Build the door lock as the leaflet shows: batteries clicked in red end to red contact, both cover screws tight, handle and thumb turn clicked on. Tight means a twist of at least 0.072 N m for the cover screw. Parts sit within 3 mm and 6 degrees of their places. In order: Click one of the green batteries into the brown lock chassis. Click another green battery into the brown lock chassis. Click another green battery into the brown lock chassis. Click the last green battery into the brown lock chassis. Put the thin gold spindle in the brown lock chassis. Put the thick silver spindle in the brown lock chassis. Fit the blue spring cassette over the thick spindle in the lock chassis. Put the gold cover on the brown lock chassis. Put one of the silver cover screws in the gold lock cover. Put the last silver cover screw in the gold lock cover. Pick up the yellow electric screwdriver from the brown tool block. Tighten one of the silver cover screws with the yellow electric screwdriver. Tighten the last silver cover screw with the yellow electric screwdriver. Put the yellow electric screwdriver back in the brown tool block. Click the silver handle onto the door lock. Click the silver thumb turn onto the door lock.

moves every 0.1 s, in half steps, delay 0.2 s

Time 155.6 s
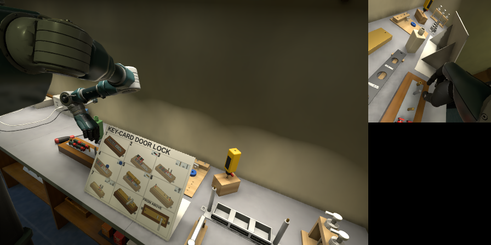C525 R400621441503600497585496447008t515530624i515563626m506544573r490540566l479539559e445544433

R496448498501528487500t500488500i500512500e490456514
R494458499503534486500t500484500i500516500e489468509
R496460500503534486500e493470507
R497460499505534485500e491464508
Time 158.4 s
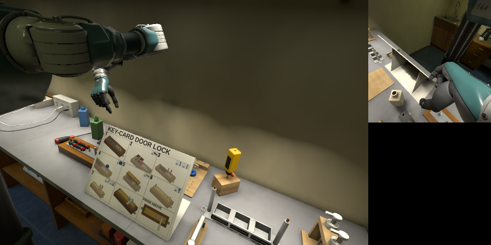C525 R430577439542591497493500400035t515512624i515581626m506544575r490540566l478539559e470503432

R603498491
R601498490
R601502490
R601506490e550496449
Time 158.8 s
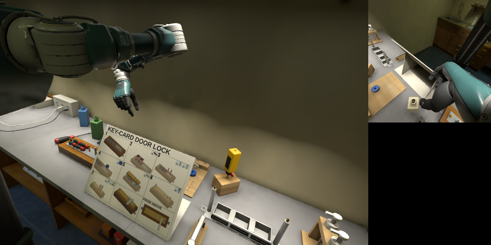C525 R454577437542591497493500400035t515512624i515581626m506544575r490540566l478539559e487502421

R599518491e546500449
R596532491e537510457
R589548490
R578562493
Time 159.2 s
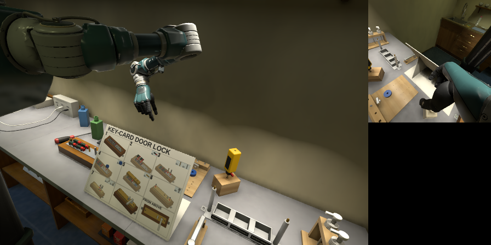C525 R476580435542591497493500400035t515512624i515581626m506544575r490540566l478539559e499501409

R567574493
R558582494
R552586493502498499500
R550588492e501556497
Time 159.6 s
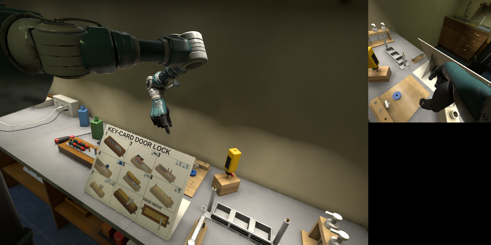C525 R493595434542591497492500400035t515512624i515581626m506544575r490540566l478539559e504507404

R548590493e497562499
R548590493500498500500e495566496
R549588495e490570499
R549586495
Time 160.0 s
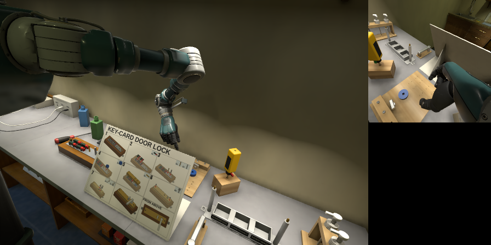C525 R506618433542591497493500400035t515512624i515581626m506544575r490540566l478539559e503522403

R543580494
R537570495
R527552497
R517534496
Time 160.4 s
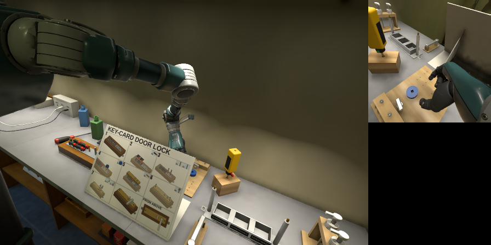C525 R516636432542591497493499400035t515512624i515581626m506544575r490540566l478539559e499535405

R505516497
R501504497
hold
hold
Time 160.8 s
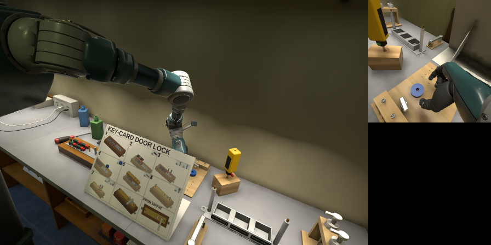C525 R519641432542591497493500400035t515512624i515581626m506544575r490540566l478539559e497539405

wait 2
R508510495501496497500
R519526493501492497500
R522534493500492500500
R520534494
R516530495500498500500
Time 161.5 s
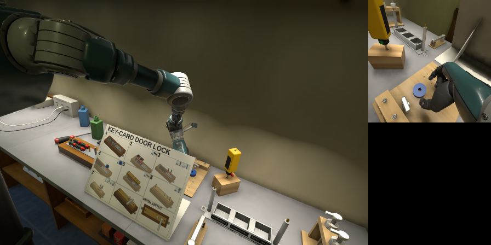C525 R521644431543590498496500400035t515512624i515581626m506544575r490540566l478539559e496541405

R508522497
R503510498
hold
hold
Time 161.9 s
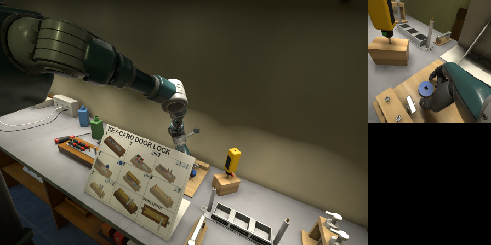C525 R525651431542591499498500400035t515512624i515581626m506544575r490540566l478539559e493547406

Rt500503500i500497500
Rt500506500i500495500
Ri500495500
Rt500504500i500494500
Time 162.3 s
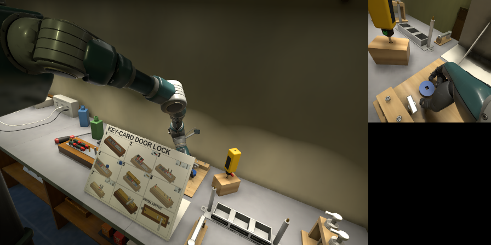C525 R526651431542591499498500400033t515514624i515579626m506544575r490540566l478539559e492547406

Rt500504500i500494500
Rt500504500i500494500
Rt500501500i500498500
Rt500505499i500494499m500500499r500500499l500500499
